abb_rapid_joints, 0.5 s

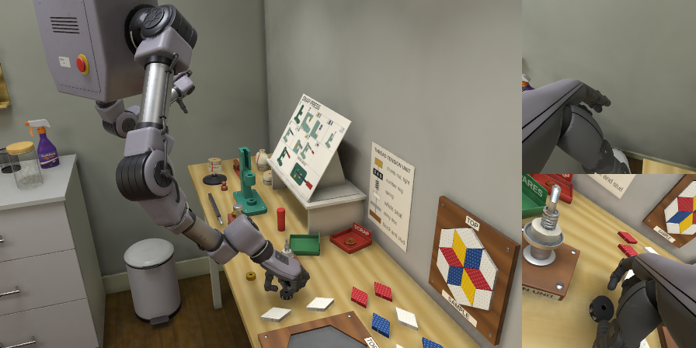R joints -45 21 84 -42 -29 104, 131 -471 17, 0 0 -100, 62 -78 0, 28, tips 15 17 109, 24 76 109, 5 44 74, -11 40 66, -27 38 60. L joints 17 5 91 -35 -87 92, 546 418 300, 38 6 -92, 2 -100 -5, 96, tips 15 12 123, 26 -105 124, 5 -106 125, -16 -106 122, -40 -102 103. Torso joints 678. Camera -637 -1060 779, 70 60 -40, 64 -77 -4
T_ROB_R: MoveAbsJ [-44.7,21.3,84.0,-41.9,-29.2,104.4], vmax, fine, tool0;
T_ROB_R: g_MoveTo 27.8;
T_ROB_R: Set_thumb [15.4,16.9,108.6];
T_ROB_R: Set_index [23.5,75.6,109.2];
T_ROB_R: Set_middle [5.0,43.7,74.2];
T_ROB_R: Set_ring [-11.3,39.9,66.0];
T_ROB_R: Set_little [-27.0,37.6,59.6];
T_ROB_L: MoveAbsJ [17.1,5.0,91.4,-35.3,-87.0,92.4], vmax, fine, tool0;
T_ROB_L: g_MoveTo 96.0;
T_ROB_L: Set_thumb [15.0,12.0,123.1];
T_ROB_L: Set_index [25.9,-105.4,124.4];
T_ROB_L: Set_middle [5.0,-106.2,125.3];
T_ROB_L: Set_ring [-16.1,-106.4,121.7];
T_ROB_L: Set_little [-39.7,-102.0,103.2];
Set_torso [677.9];

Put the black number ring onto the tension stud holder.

T_ROB_R: MoveAbsJ [-42.3,20.5,78.9,-45.6,-26.6,107.5], vmax, fine, tool0;
T_ROB_R: g_MoveTo 28.0;
T_ROB_R: Set_thumb [15.3,16.5,108.5];
T_ROB_R: Set_index [23.5,75.6,109.1];
T_ROB_R: Set_middle [5.0,43.8,74.3];
T_ROB_R: Set_ring [-11.3,39.7,65.8];
T_ROB_R: Set_little [-27.1,37.6,59.7];
